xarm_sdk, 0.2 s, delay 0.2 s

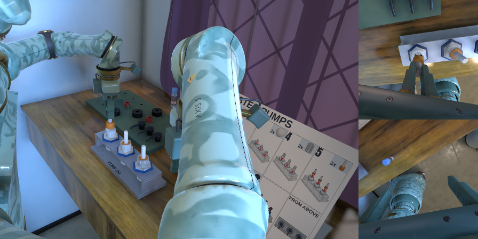R 441 -233 283, 0 0 -100, 0 -100 0, 110. L 413 271 151, 0 0 -100, -5 -100 0, 10. Base. Camera 259 -546 614, 37 78 -50, 92 -39 8
right.set_servo_cartesian([441.2, -233.5, 283.2, -180.0, 0.1, 0.0])
right.set_gripper_position(850)
left.set_servo_cartesian([413.2, 271.0, 151.2, 179.8, -0.1, -3.1])
left.set_gripper_position(81)
base.move(0.0, 0.0, 0.0)

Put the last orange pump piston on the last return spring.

right.set_servo_cartesian([441.4, -233.3, 283.1, -180.0, 0.1, 0.0])
left.set_servo_cartesian([413.2, 271.2, 140.9, 179.9, -0.1, -3.1])
left.set_gripper_position(4)
base.move(0.0, -0.2, 0.0)
